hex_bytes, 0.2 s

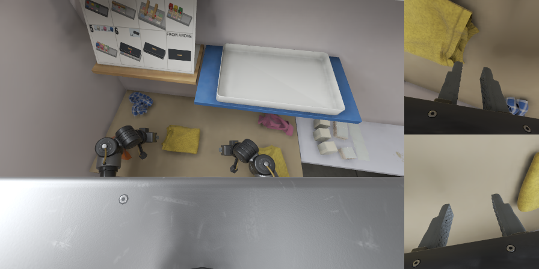R 127 757 281, -21 91 36, -98 -19 -8, 55. L -257 742 345, 17 90 41, -99 16 7, 26. Base. Head 0 64. Camera 1617, 0 90 44, 100 0 0

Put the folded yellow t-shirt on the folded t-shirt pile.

800800800800800800810800800800800800800C287F980090A800800
